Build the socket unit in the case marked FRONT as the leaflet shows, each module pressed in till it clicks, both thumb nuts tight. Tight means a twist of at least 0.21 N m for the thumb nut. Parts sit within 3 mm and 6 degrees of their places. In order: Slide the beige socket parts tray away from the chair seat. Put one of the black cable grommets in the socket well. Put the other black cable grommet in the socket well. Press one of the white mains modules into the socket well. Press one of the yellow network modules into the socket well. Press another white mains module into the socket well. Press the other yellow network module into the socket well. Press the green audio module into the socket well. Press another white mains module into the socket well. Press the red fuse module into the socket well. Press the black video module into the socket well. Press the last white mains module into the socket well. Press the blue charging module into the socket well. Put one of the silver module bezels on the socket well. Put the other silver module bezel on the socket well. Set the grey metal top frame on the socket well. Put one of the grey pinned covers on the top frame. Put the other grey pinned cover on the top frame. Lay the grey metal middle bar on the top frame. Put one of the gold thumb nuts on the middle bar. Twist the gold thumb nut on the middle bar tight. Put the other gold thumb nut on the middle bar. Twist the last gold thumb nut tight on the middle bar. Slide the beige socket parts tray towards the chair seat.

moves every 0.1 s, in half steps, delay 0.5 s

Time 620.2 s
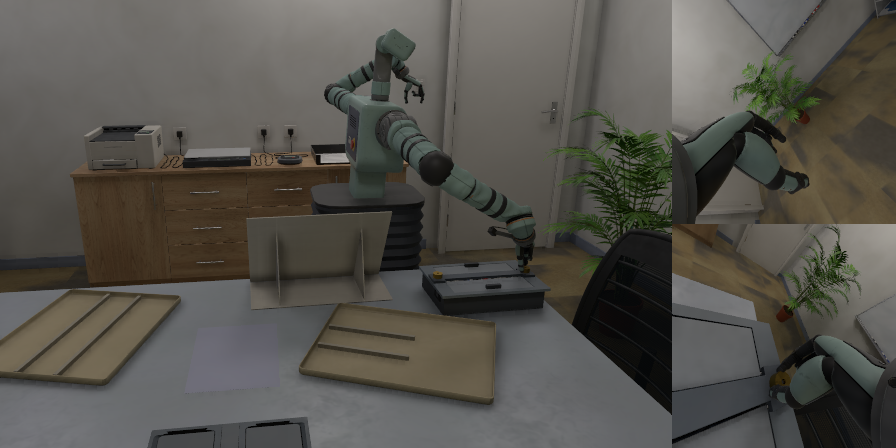C518 R641661640500600500566500575009t509525604i515554605m505538553e567580613 L587562868500600500401500489034t512493605i512428605m505463562e502555873

Rt495506498i505475486
R500496487t495506497i505474485
hold
R497498497500500500500
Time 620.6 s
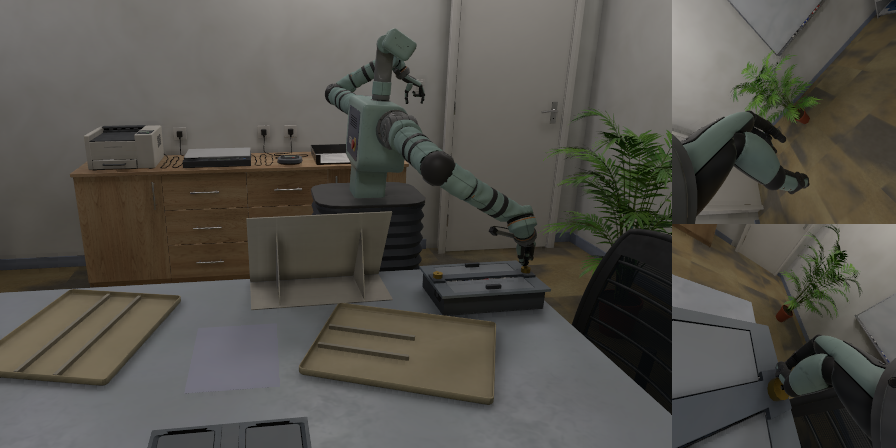C518 R642661641500600500567500575000t521550593i514546603m505538553e567580613 L588562868500600499401500489034t512493605i512428605m505463562e501555873

hold
Rt495506495i505476486
hold
Rt495506495i504477487
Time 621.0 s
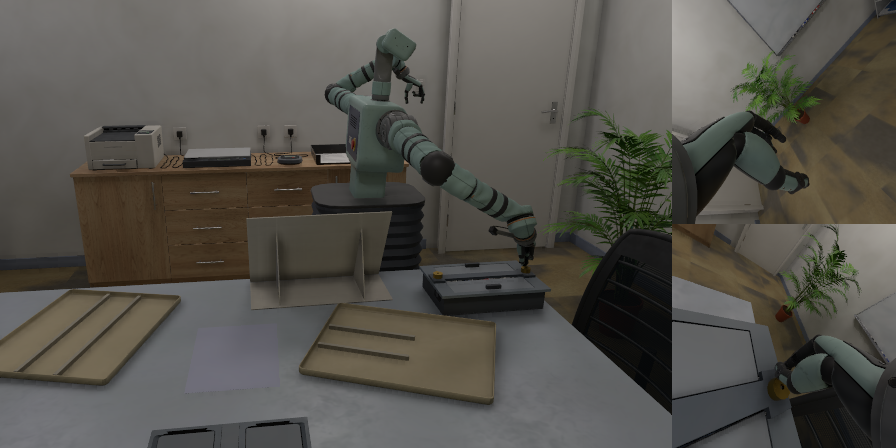C518 R642661641500600500567500574000t522550595i514547604m505538553e567580613 L587562868500600499401500489034t512493605i512428605m505463562e502555873

Rt495502498i503481491m500501498
Rt495499499i502485493m500500499
Rt493487504i499497499m500500502
R499496493t492472507i497514504m500499506
Rt493466507i496522504m500499509
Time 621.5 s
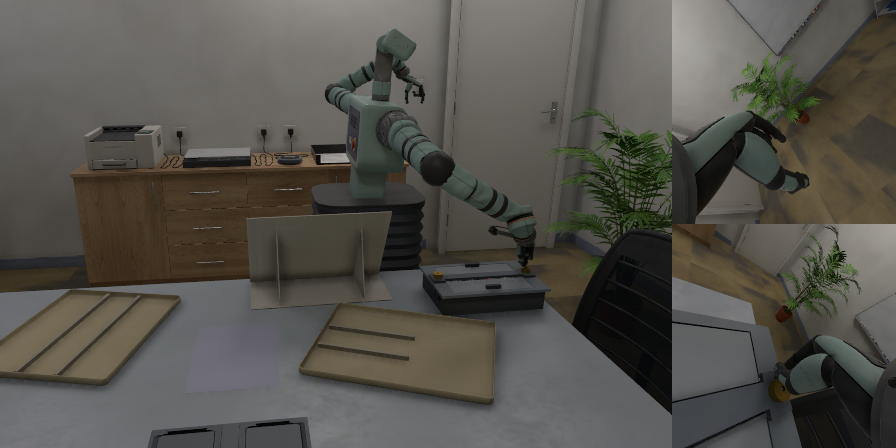C518 R642661642500600501567500574000t522550595i514544603m505538553e567580613 L588562868500600500401500489034t512493605i512428605m505463562e502555873

Rt494471505i496523503
Rt494477504i498513501
Rt495491501i499504500m500500502
Rt498498501
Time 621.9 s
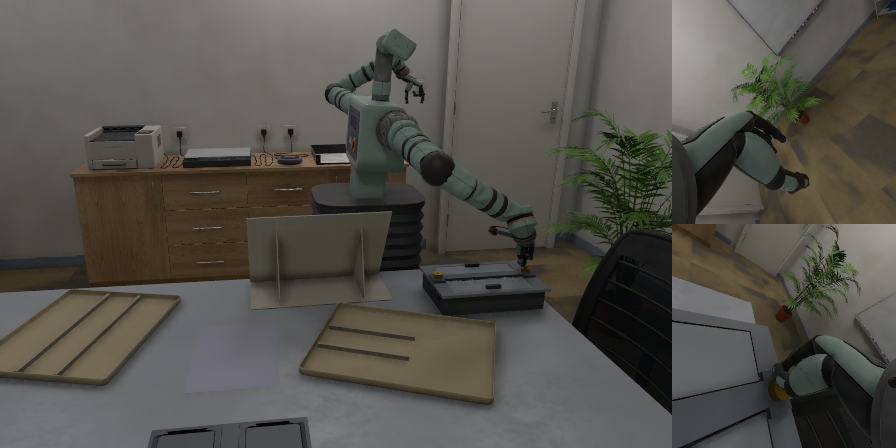C518 R642661641500600501567500574000t523545595i515545604m505538553e567580613 L587562868500600500401500489034t512493605i512428605m505463562e502555873

Rt499502501m500500501
Rt500503501i500499500
hold
hold
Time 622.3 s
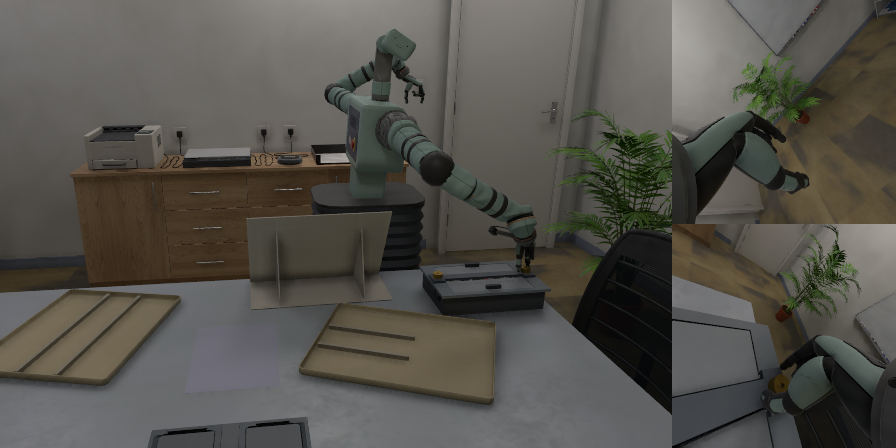C518 R642661641500600500567500574027t515512603i511568608m505537561e567579613 L587562867500600500401500489034t512493605i512428605m505463562e502555873

hold
R500498500t499501500
hold
hold
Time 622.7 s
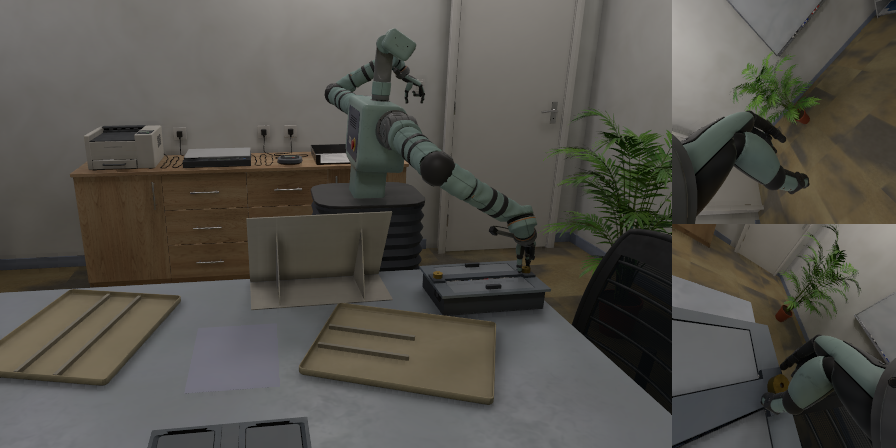C518 R642661641500600500567500574026t514513604i511566608m505537562e567579613 L587562867500600500401500489034t512493605i512428605m505463562e502555873

hold
hold
hold
hold
hold
hold
hold
hold
hold
Rt500500501
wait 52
R500498500500498500500t500501499i500503500
R500496497500488500500t500501500i500513499
R502496493499476498500i500507500
R502496490500460500500i500505500
R502496490500448500500
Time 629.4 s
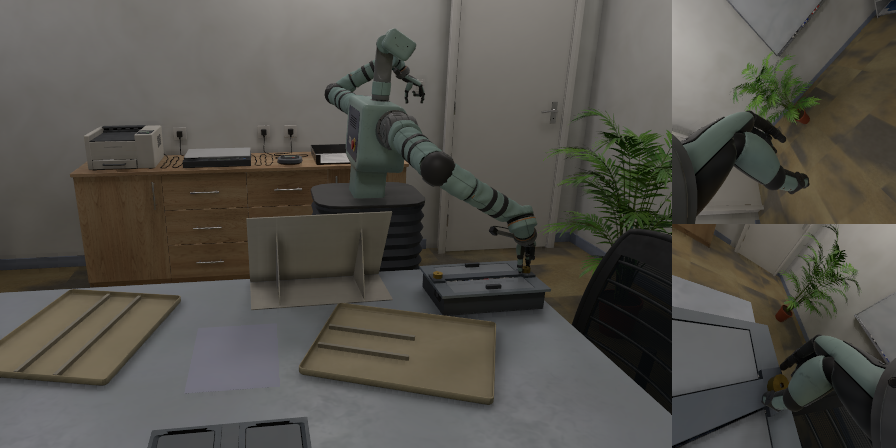C518 R642661641500600500567500574024t513514605i511566608m505537562e567580613 L587562867500600500401500489034t512493605i512428605m505463562e502555873

R502498496500442500500
R502498499500446500500t500503499i500505499
R500496500500466500500t501514497i500498500m500500499
Rt500499500i500508498m500500501
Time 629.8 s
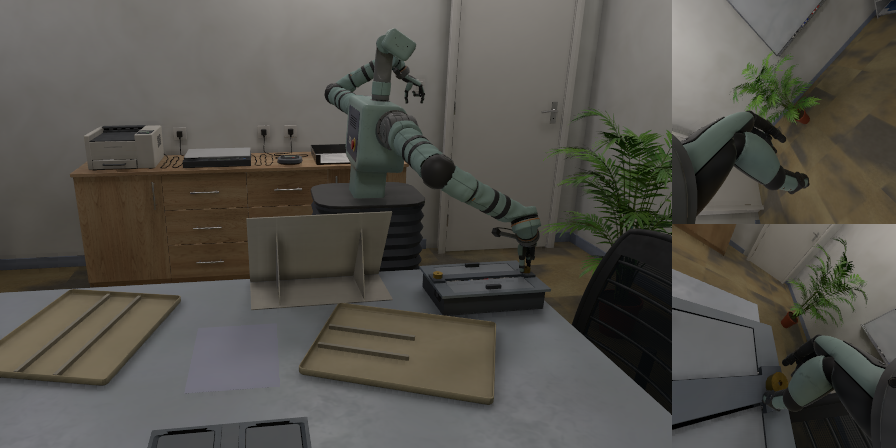C518 R642661640500600500556500583028t513515605i511575607m505537562e568582614 L587562867500600500401500489034t512493605i512428605m505463562e502555873

Rt500497501i500502500
Rt500494501i500503500m500500501
Rt500497500
Ri500499500
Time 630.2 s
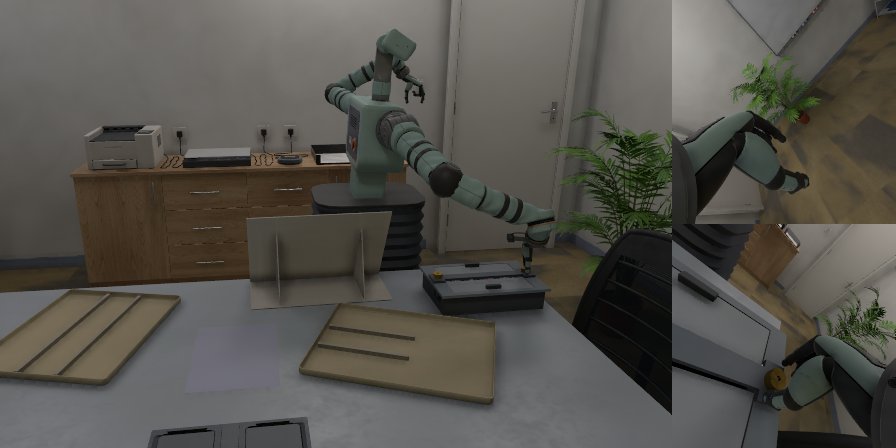C518 R643661639501600501520499598027t513517604i512575607m505537562e574588617 L588562867500600500401500489034t512493605i512428605m505463562e502555873

Ri500499499
Rt501512498i501499500m500500499
Rt500502500i500510498
R500500500t500503500i501509497
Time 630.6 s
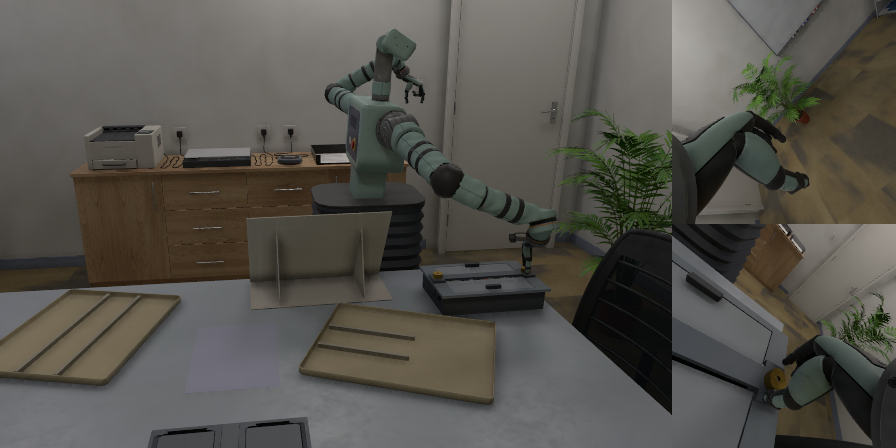C518 R643661639500600500518499598027t513516605i512576607m506537563e575589618 L587562867500600500401500489034t512493605i512428605m505463562e502555873

Rt499496501
R498496501i500503498
Ri500498499m500500501
Rt500499500i500494500
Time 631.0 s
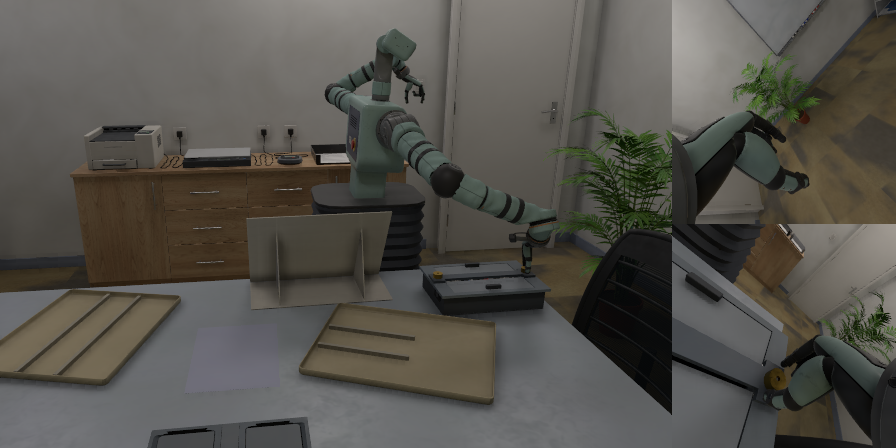C518 R643661639500600500518500598021t513520604i512571608m506537562e575589618 L587562867500600500401500489034t512493605i512428605m505463562e502555873

hold
Ri500494500
Rt500499500i500494500
Ri500494500
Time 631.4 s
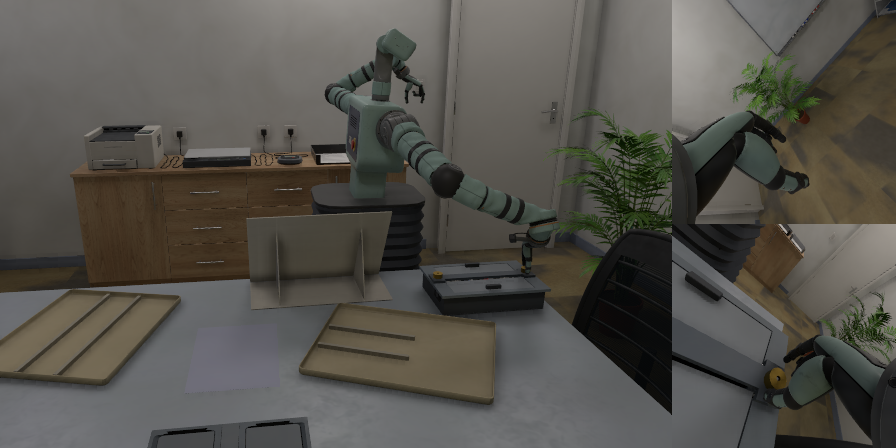C518 R643661639500600500518500598028t513518605i513580605m506537562e575589618 L587562867500600500401500489034t512493605i512428605m505463562e502555873

Ri500495500
Ri500495500
Ri500495500
Ri500495500
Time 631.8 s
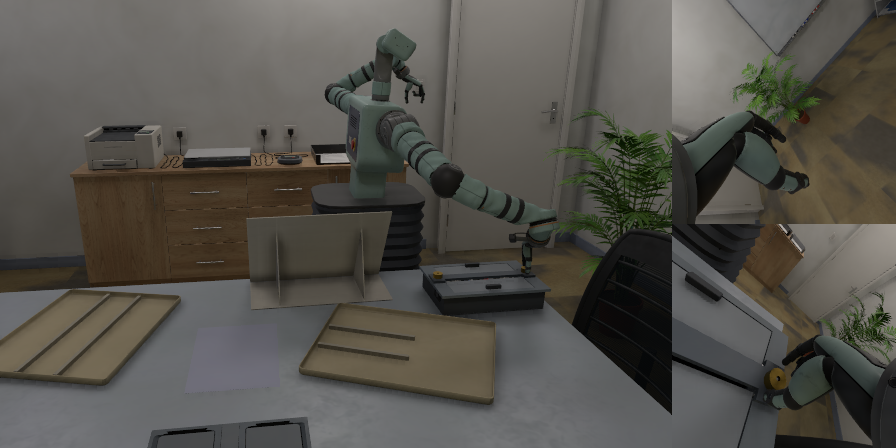C518 R643661639500600500518500598025t513517605i513573605m506537563e575589618 L587562867500600500401500489034t512493605i512428605m505463562e502555873

Ri500495500
Ri500495500
Ri500496500
Ri500496500
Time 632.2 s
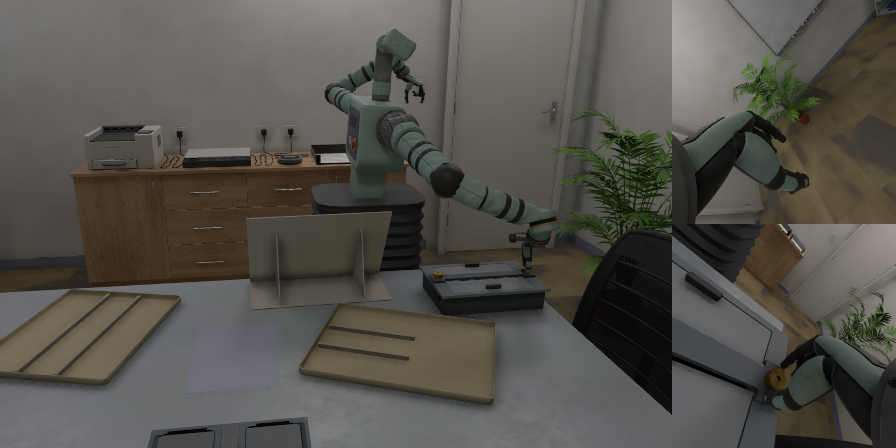C518 R643661639500600500518500598023t512516605i513566605m506537563e575589618 L587562867500600500401500489034t512493605i512428605m505463562e502555873

Ri500496500
Ri500495500
Rt501510498i501492498m500500499
Rt502523494i503480493m500500497
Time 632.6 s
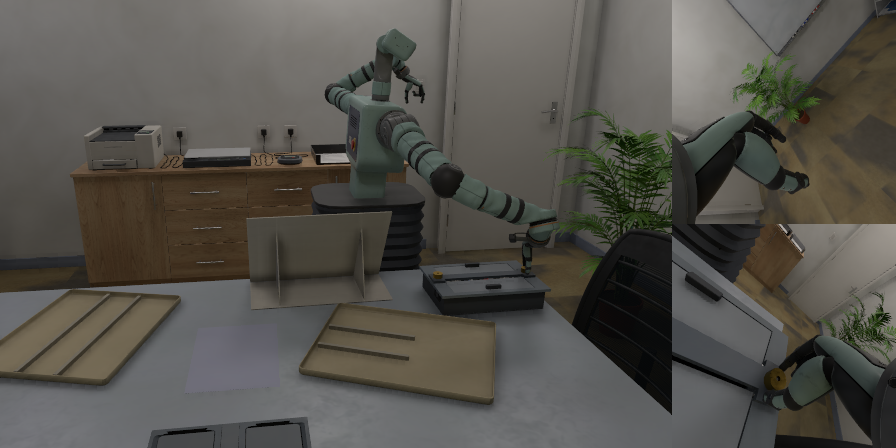C518 R643661639500600500518500598020t512516605i513560605m506537563e575589618 L587562867500600500401500489034t512493605i512428605m505463562e502555873

Rt503533488i505470486
Rt504531487i505470485m500500497
Rt505531487i505469485m500500497
Ri505468484
Rm500500497
hold
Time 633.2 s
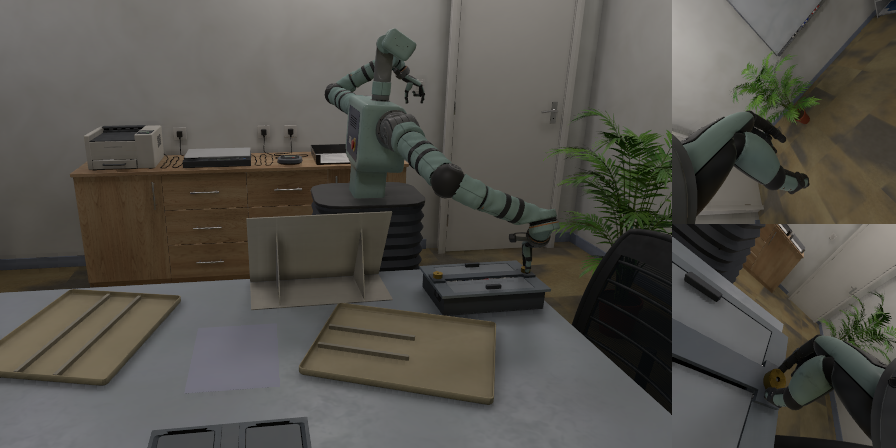C518 R643661639500600500518500598013t513521604i513556605m506537562e575589618 L587562867500600500401500489034t512493605i512428605m505463562e502555873

hold
R499496498500516500500m500500498
R499496498500532500500
R499496498500536500500
R499496498500536500500i504469485m500500498e480476488
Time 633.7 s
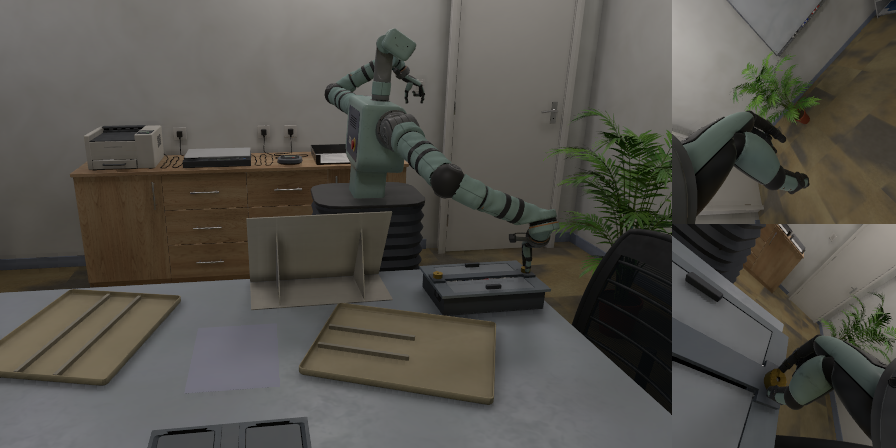C518 R643661639500600500518500598011t512522604i514555605m506537557e575589618 L587562867500600500401500489034t512493605i512428605m505463562e502555873

R497498500500534500500t509531486
R496498501500530500500
R493496501500524500500
R494496502500520500500
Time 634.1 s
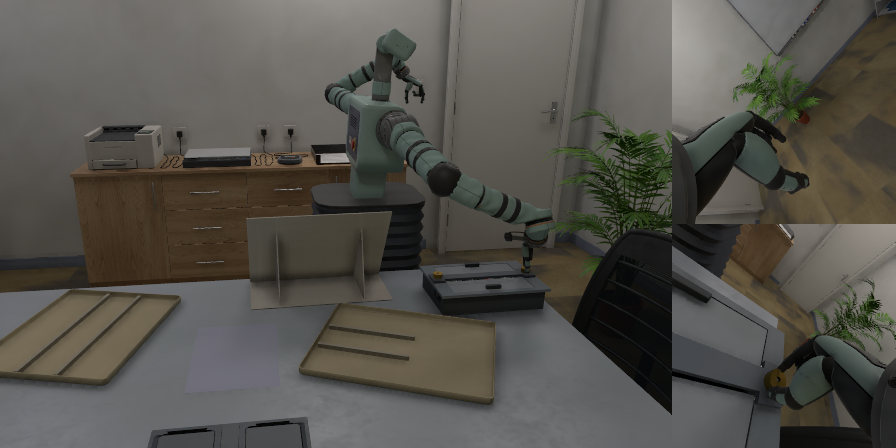C518 R643661639500600500532500595011t509523604i514555605m506537555e573588617 L587562867500600500401500489034t512493605i512428605m505463562e502555873

R494496502500512500500t513530486m500501499
hold
hold
hold
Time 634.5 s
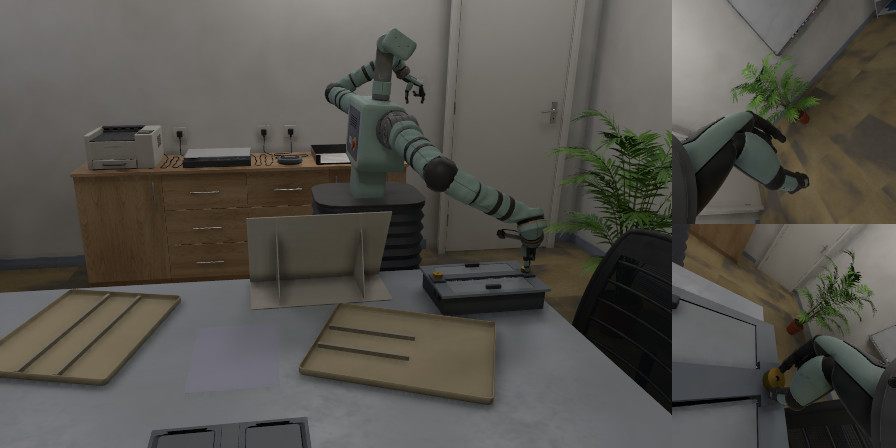C518 R643661639500600500553500585010t508523603i514554605m506537553e569584615 L588562867500600500401500489034t512493605i512428605m505463562e501554873

Rt515530486
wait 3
Rt516531485
hold
hold
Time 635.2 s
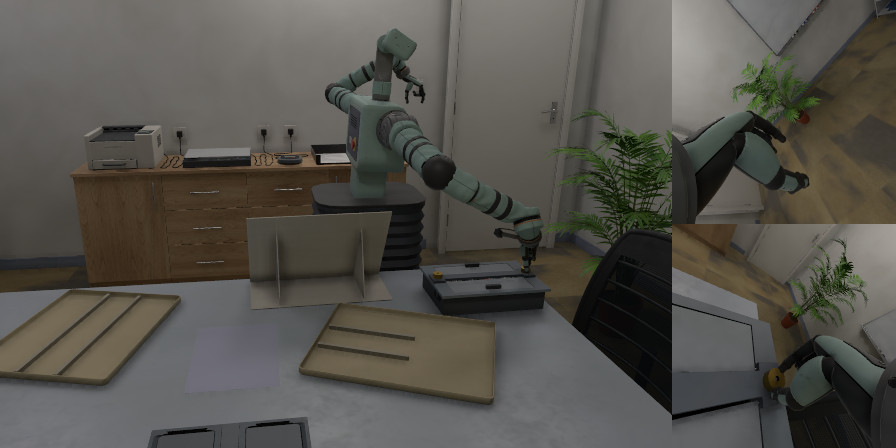C518 R643661639500600500559500581010t507524603i514554605m506538552e568582614 L588562867500600500401500489034t512493605i512428605m505463562e501554873

Rt509517495i501484494
Rt499500500i500499500
Rt499499500i500501500
Rt500499500i501501500
R497496500t502499500i501501500
Rt501498500i500501500
Rt503492500i500507500m500499504
Rt504493501i499509500m500498506
Rt504495501i499507500m500498506
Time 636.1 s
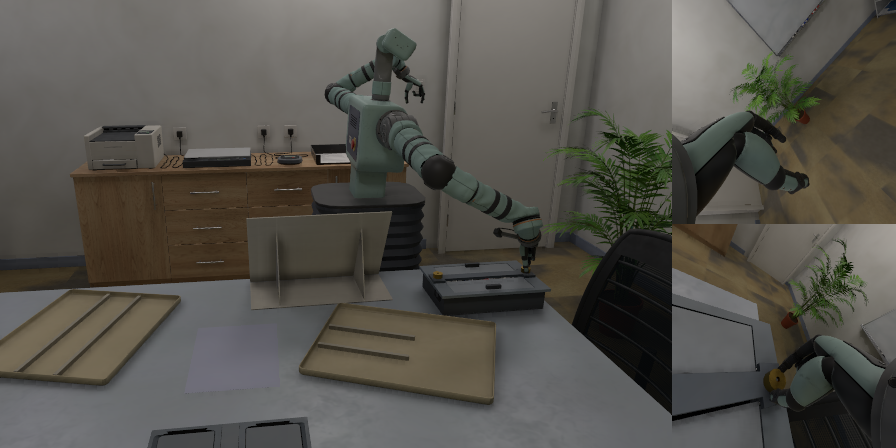C518 R643661639500600500559500581014t506521604i514557605m506538552e568582614 L587562867500600500401500489034t512493605i512428605m505463562e501554873

Rt503499501i499502500m500500505
R498498501500498500500t502501500i499498500m500501505
R498498501500486500500t502507499i500495499m500501503
R500498500500470500500t501501500i500498500m500500502
R502498499500460500500
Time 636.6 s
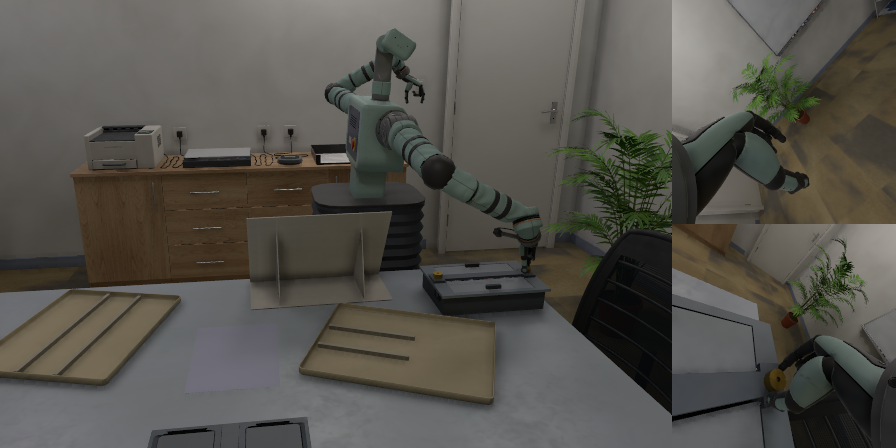C518 R643661639500600500559500581022t509516604i514563605m506537555e568582614 L587562867500600500401500489034t512493605i512428605m505463562e501554873

R500498500500456500500
R500498500500458500500
R500498500500464500500
R498496501500480500500
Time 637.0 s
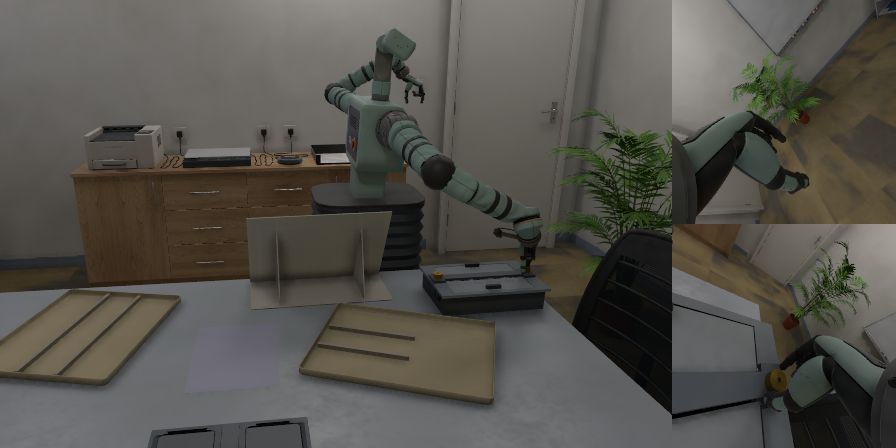C518 R643661639500600500555500583022t512515604i513563605m506537561e568583614 L587562867500600500401500489034t512493605i512428605m505463562e501554873

hold
hold
hold
R499498498t500505500i500495500
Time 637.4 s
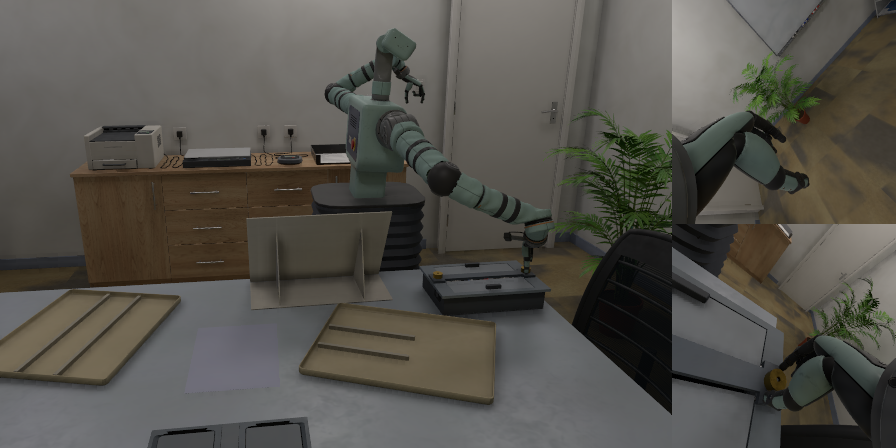C518 R643661639500600501527499596021t512516605i513563605m506536562e573588617 L587562867500600500401500489034t512493605i512428605m505463562e501554873

hold
R500498500i500495500
Rt500505500i500495500
Rt500505500i500499500
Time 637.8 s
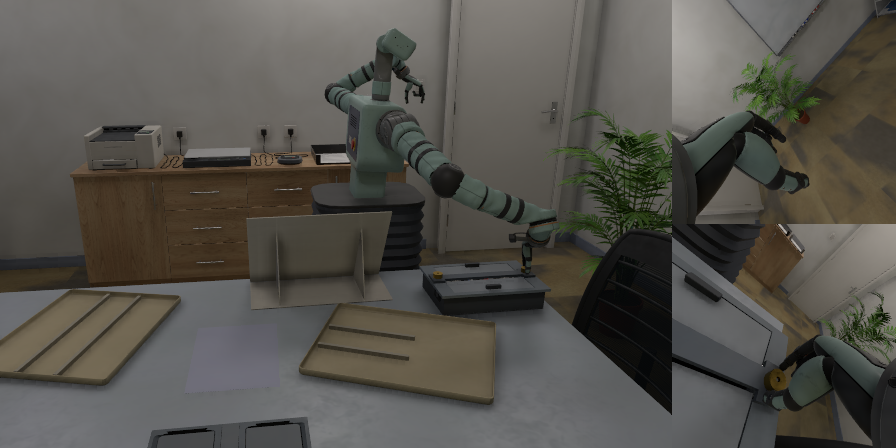C518 R643661639500600501518499598021t512516605i513563605m506536562e575589618 L587562867500600500401500489034t512493605i512428605m505463562e501554873

Rt500505499i500494499
Rt502518494i503482494m500500498
Rt504529488i505471487m500500497
Rt504532485i505468484
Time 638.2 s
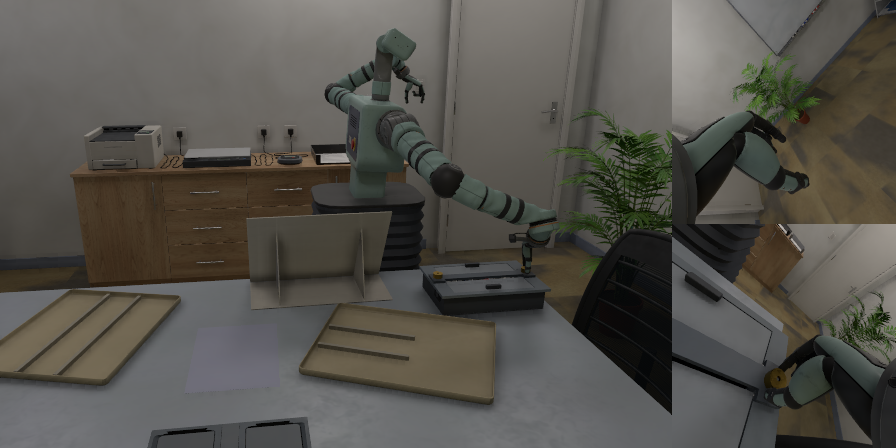C518 R643661639500600501518499598015t513520605i513559605m506536562e575589618 L587562867500600500401500489034t512493605i512428605m505463562e501554873

Rt505532485i505468484m500500497
R500494500499502498500m500500497
R500494500499514498500
R497496500500530500500m500500497
R497496500500536500500
R497496500500538500500
R496494501500536500500t509532486m500500498e481474487
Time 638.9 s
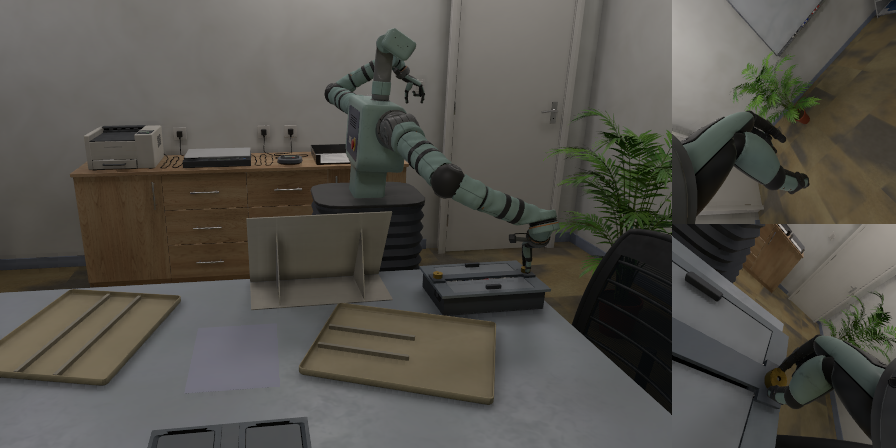C518 R643661639500600500518499598010t511523604i514556605m506536558e575589618 L587562867500600500401500489034t512493605i512428605m505463562e501554873

R494494502500532500500
R494496502500530500500
R494496502500528500500
R493494504500524500500t513531485i505471485m500501499
